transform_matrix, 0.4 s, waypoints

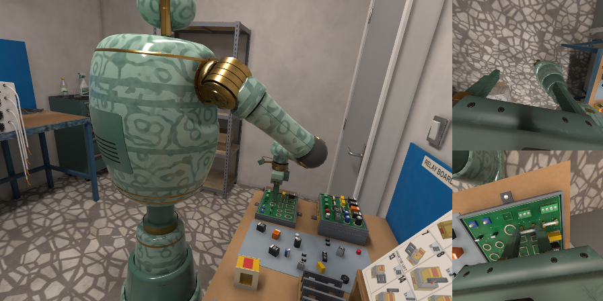R 434 -234 53, 0 0 -100, 94 35 0, 31. L 365 436 439, 0 -1 -100, 0 -100 1, 110. Base. Camera -448 -634 554, 74 59 -32, 64 -77 7
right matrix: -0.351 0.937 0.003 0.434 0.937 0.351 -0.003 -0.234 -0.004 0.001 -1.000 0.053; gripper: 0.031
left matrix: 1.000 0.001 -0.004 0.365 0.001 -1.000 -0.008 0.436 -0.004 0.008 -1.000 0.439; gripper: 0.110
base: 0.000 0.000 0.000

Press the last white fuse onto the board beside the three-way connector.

right matrix: -0.359 0.933 0.004 0.434 0.933 0.359 -0.006 -0.234 -0.007 0.002 -1.000 0.050; gripper: 0.000
left matrix: 1.000 0.001 0.000 0.365 0.001 -1.000 0.000 0.437 0.000 0.000 -1.000 0.440
